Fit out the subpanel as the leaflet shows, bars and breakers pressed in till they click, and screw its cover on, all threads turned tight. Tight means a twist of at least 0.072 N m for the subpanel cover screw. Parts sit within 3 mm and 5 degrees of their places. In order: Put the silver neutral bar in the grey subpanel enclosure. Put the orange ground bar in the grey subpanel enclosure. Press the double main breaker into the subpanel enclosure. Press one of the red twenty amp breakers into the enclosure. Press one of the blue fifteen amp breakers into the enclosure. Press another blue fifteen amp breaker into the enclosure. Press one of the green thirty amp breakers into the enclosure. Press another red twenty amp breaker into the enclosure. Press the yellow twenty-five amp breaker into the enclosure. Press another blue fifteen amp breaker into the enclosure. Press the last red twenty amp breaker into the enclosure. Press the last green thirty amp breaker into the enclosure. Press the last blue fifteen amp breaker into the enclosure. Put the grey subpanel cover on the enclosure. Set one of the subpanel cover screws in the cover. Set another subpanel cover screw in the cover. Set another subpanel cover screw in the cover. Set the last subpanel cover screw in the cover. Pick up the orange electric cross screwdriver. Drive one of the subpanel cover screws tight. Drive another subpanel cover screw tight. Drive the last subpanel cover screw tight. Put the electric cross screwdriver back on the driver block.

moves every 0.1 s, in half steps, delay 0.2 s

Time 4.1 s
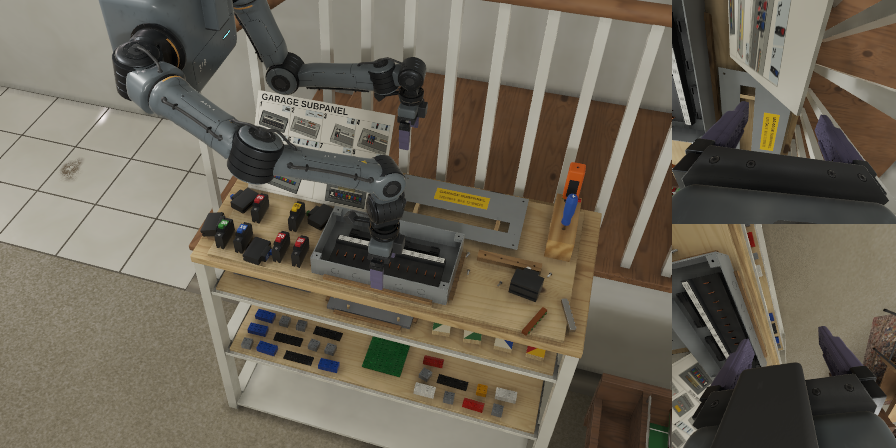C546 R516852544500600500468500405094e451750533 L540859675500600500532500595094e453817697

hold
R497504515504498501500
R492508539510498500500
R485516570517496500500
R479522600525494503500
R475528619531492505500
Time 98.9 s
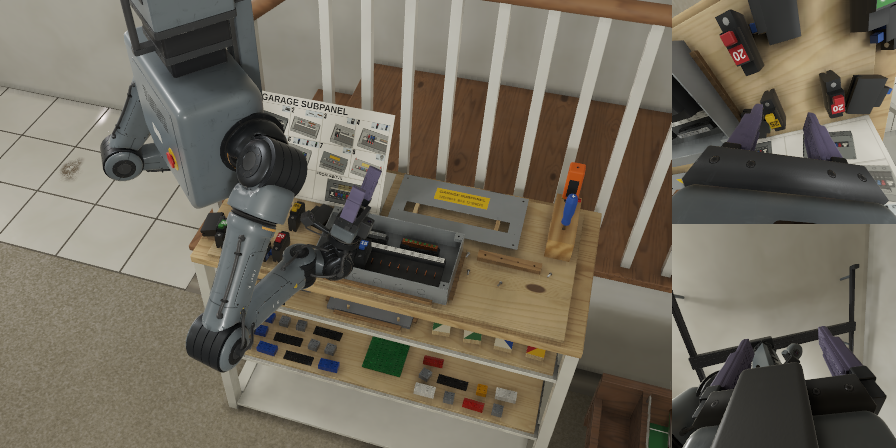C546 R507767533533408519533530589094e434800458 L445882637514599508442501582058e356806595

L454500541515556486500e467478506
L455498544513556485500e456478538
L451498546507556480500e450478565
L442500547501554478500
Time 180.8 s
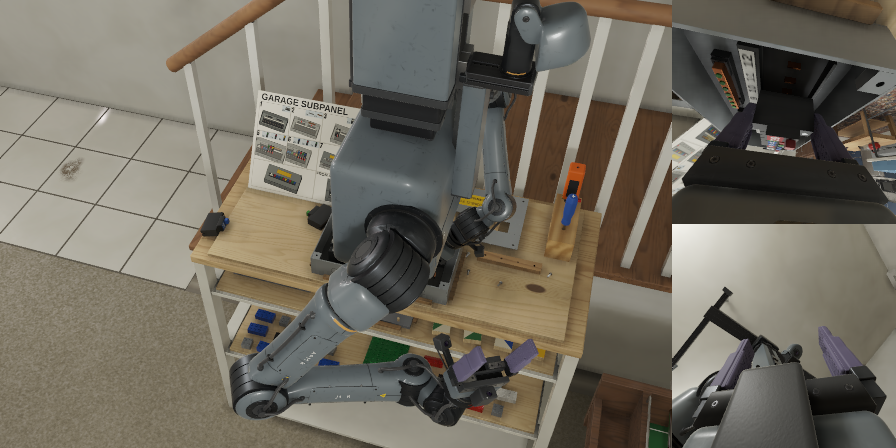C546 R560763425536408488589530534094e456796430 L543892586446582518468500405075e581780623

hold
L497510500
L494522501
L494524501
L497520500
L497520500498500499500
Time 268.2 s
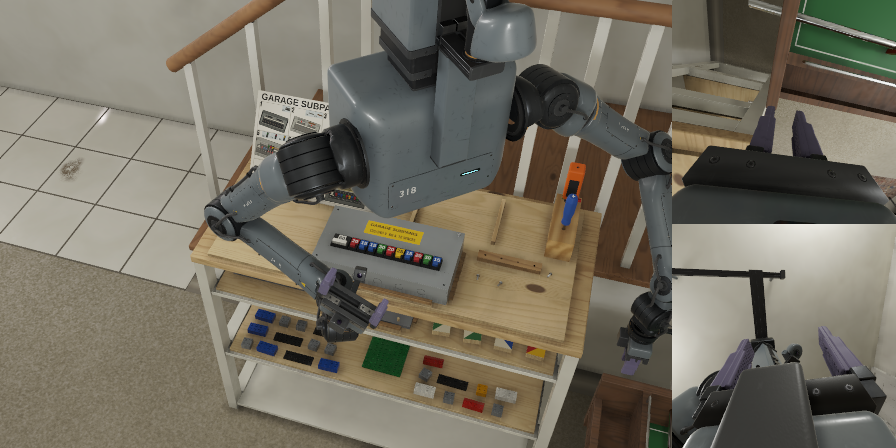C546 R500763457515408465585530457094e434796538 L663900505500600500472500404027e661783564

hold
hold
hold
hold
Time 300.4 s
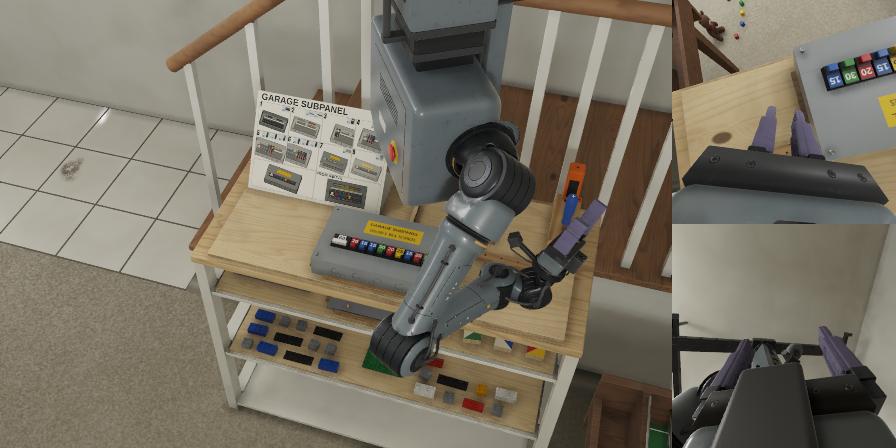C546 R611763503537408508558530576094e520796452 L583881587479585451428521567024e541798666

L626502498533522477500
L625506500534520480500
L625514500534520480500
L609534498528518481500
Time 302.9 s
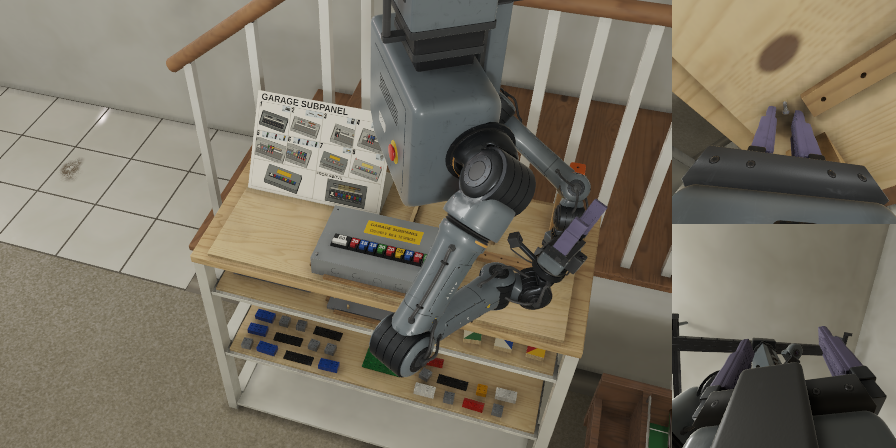C546 R611763503537408509558530576094e520796452 L635908586500600500456500590024e585800628

hold
hold
hold
L502500501
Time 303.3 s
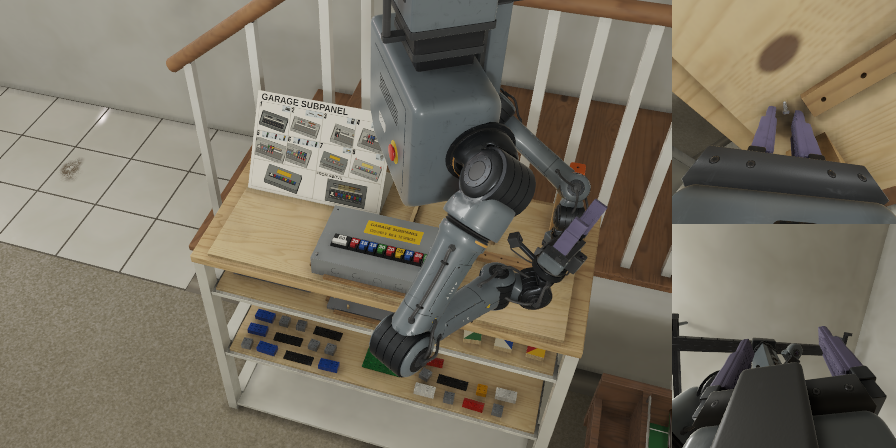C546 R611763503537408509558530576094e520796452 L635908586500600500456500590024e585800628

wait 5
L500500500500500500492
hold
hold
hold
hold
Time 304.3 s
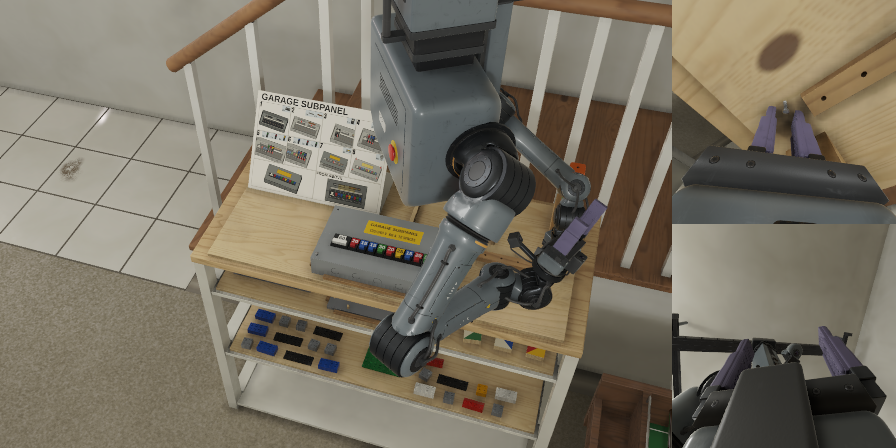C546 R611763503537408509558530576094e520796452 L635908587500600500456500590024e585799628

L500500500500500500493
hold
L500500500500500500497
hold
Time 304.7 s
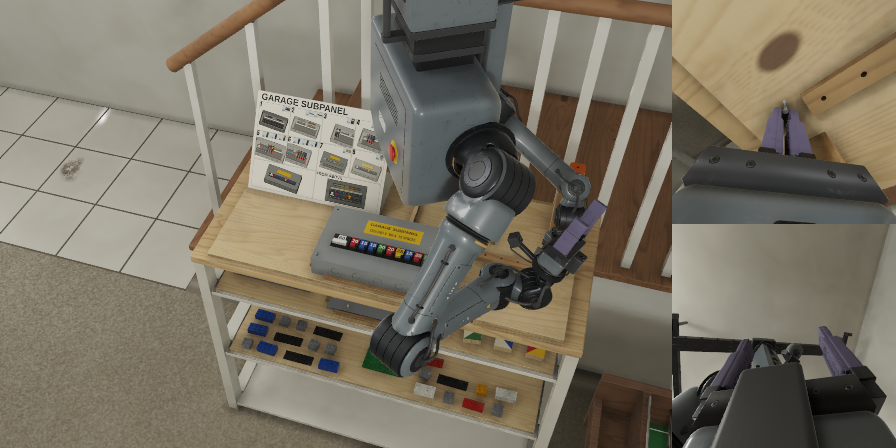C546 R611763503537408509558530576094e520796452 L635908587500600500456500590009e585799628

L500500500500500500497
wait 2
L500474500
L497444500
L492414504e494488550
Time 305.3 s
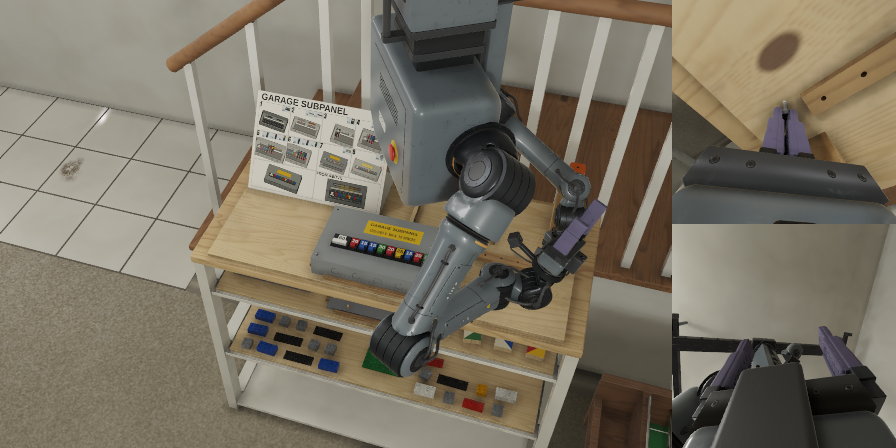C546 R611763503537408509558530576094e520796452 L635907586500600500456500590008e585799630

L479400505e492488553
L458410512e478494553
L430434519e462502554
L401466526
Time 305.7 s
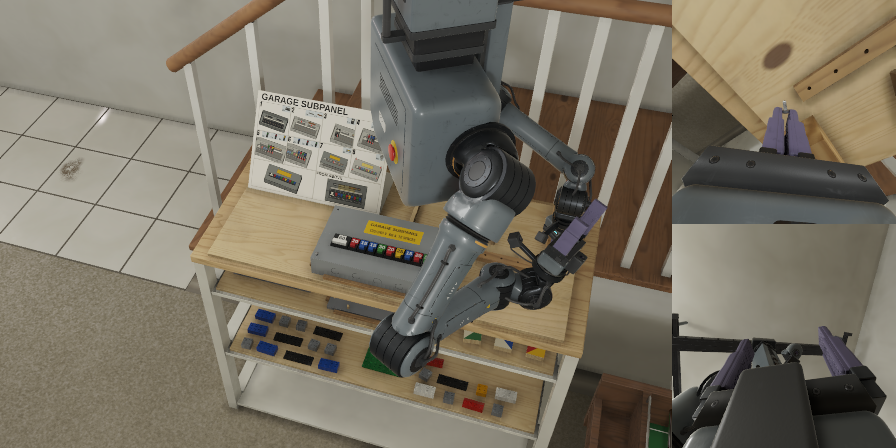C546 R612763503537408509558530576094e520796452 L632888587500600500456500590008e582798641

L384492529
L376502530
L376502530
L376500530
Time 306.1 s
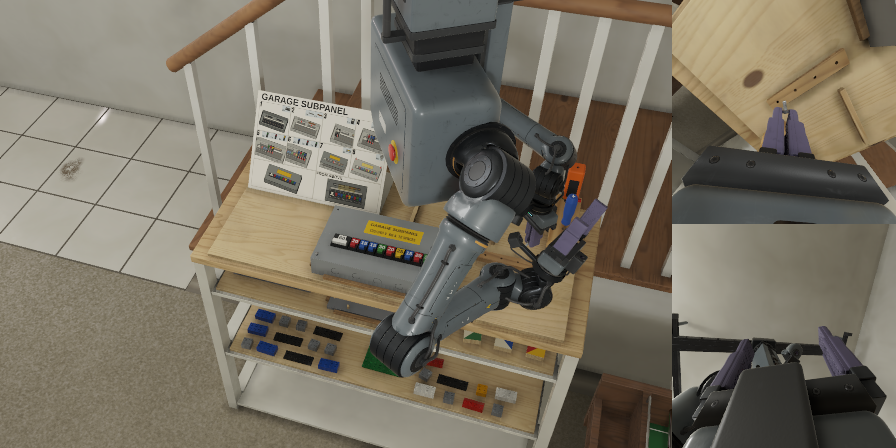C546 R611763503537408509558531576094e520796452 L610881593500600500456500590008e566799654

L376500530e420482559
L379500530500498500500e421474560
L381502531e419466560
L378502531e419454560
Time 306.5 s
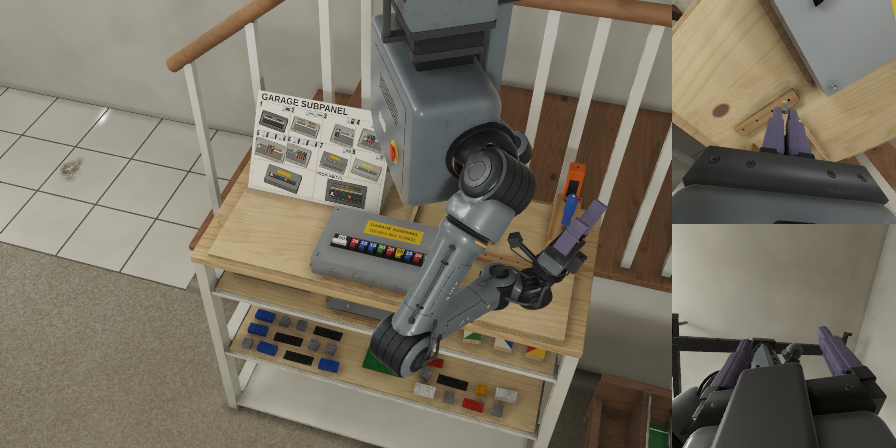C546 R611763503537408509558531576094e520796452 L586881598500600500456500590008e553798664

L379500530e424440559
L386500527
L392500525
L397500525
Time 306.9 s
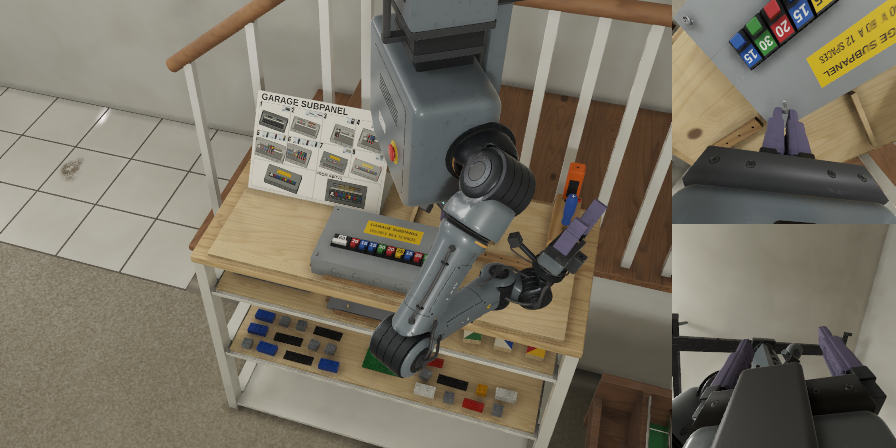C546 R611763503537408509558530576094e520796452 L559882605500600500456500590008e535788677

L396498527
L393500527498500499500
L388500531
L382500532
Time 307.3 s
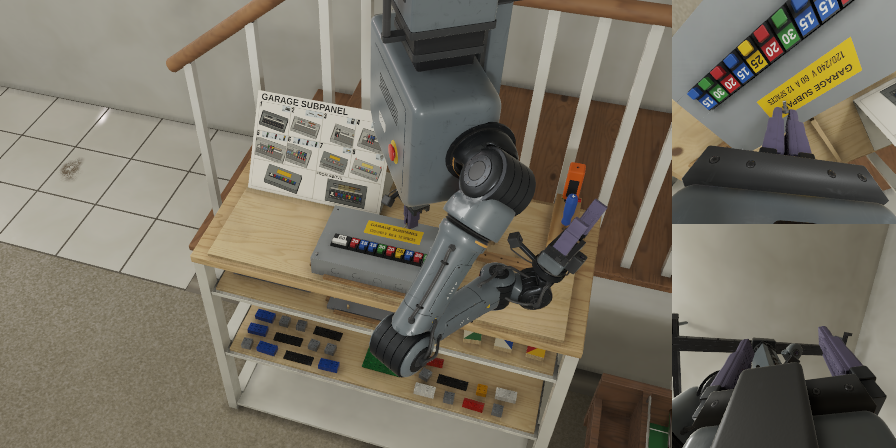C546 R611763503537408509558530576094e520796452 L532881611499600500455499590008e522774685

L381502531
L381502531e469496495
L381500531
L381500531
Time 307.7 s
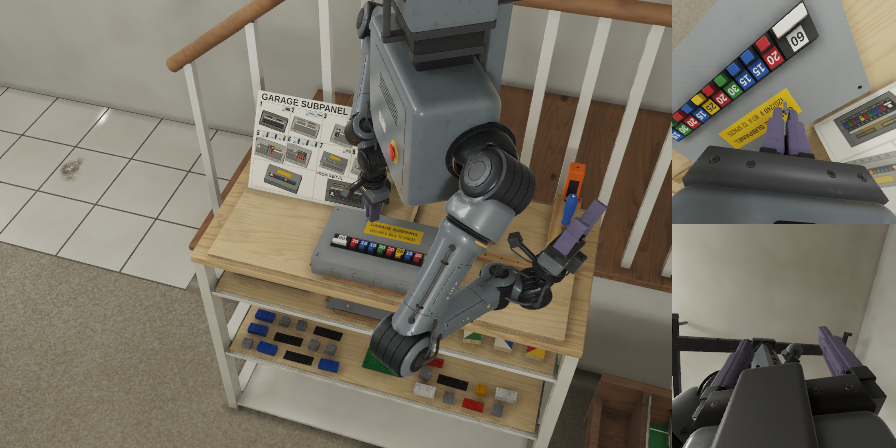C546 R611763503537408509558530576094e520796452 L509881617499600500456500590008e515771685

L379500530
L380500528
L380500528
L384506529
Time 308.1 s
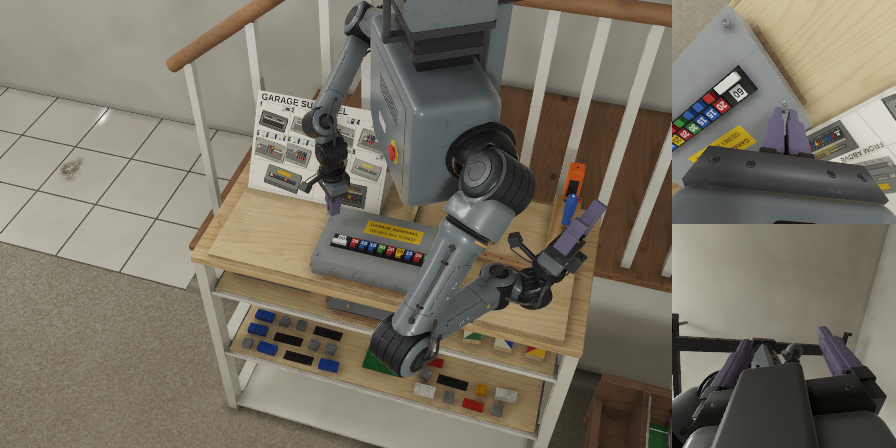C546 R611763503537408509558530576094e520796452 L482881624500600500456500590008e508771683

L396522527
L417548520
L448582512
L474596506
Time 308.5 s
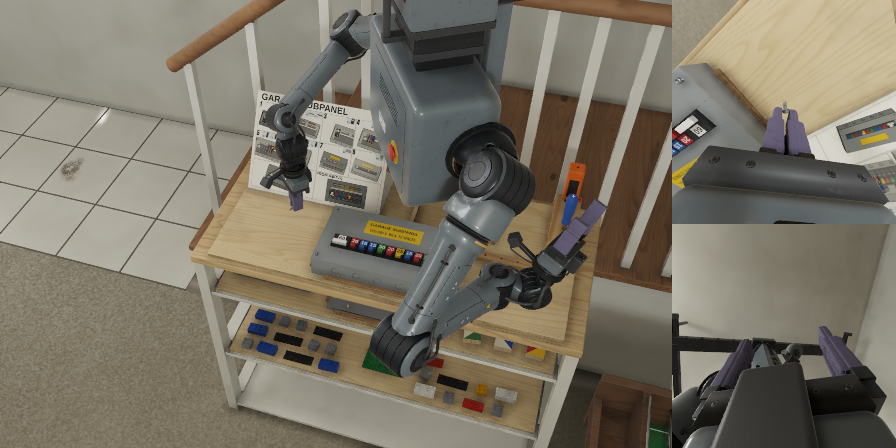C546 R611763503537408509558530576094e520796452 L454885630500600499456501590008e498777674

L490586503
L496564502
L499540502
L500520500
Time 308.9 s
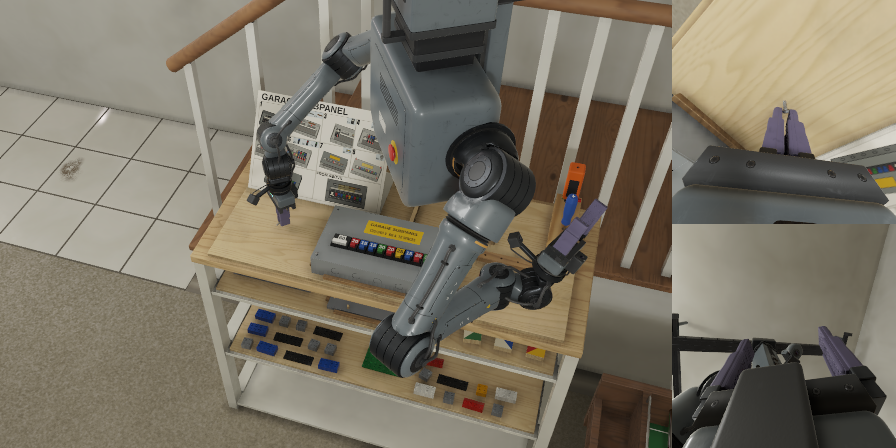C546 R611763503537408509558530576094e520796452 L449902632501600499456501590008e495785666

hold
hold
hold
L502500501502500501514
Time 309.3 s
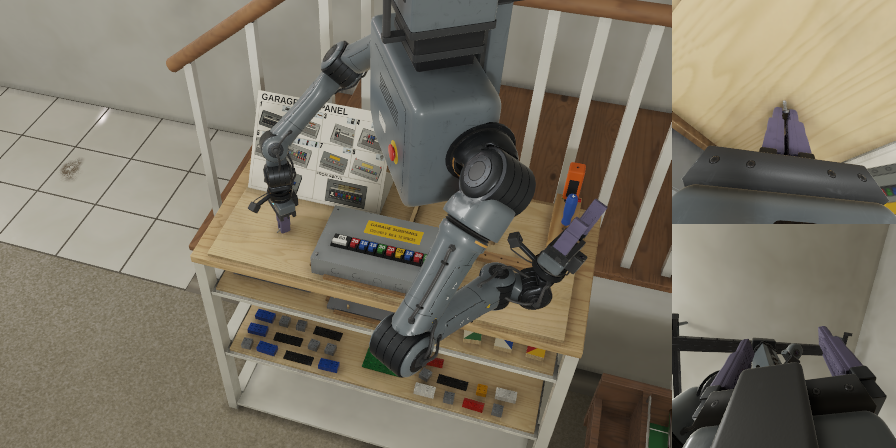C546 R611763503537408509558530576094e520796452 L448907632500600500456500590008e494787663

hold
hold
hold
hold
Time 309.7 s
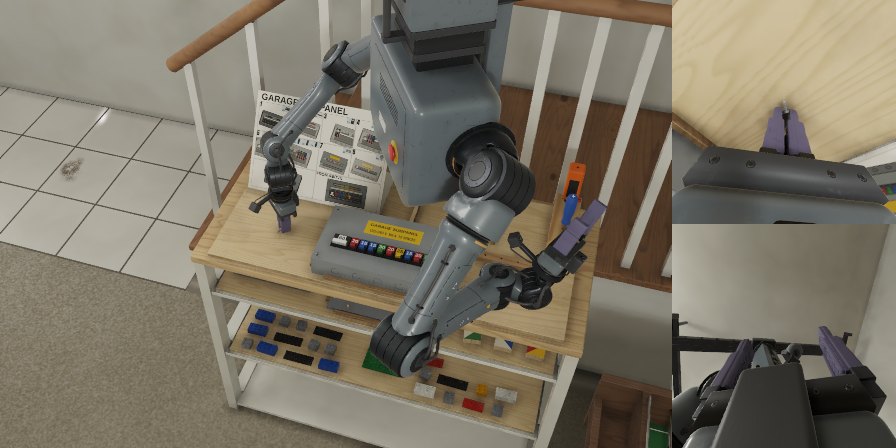C546 R611763503537408509558530576094e520796452 L449907632500600500456499590022e494787663

hold
L498498499
L498486499
L500470500
L500466503
L499470502
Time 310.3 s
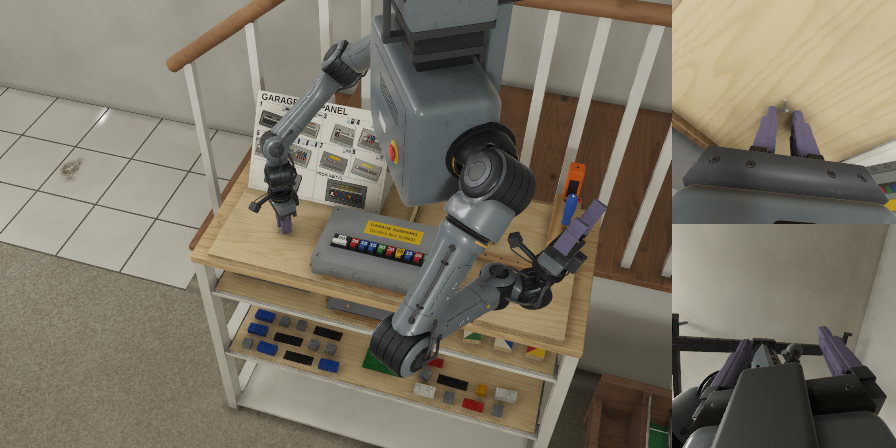C546 R611763503537408509558530576094e520796452 L449906631500600500456500590022e494787664

L501482498
hold
hold
L500500500
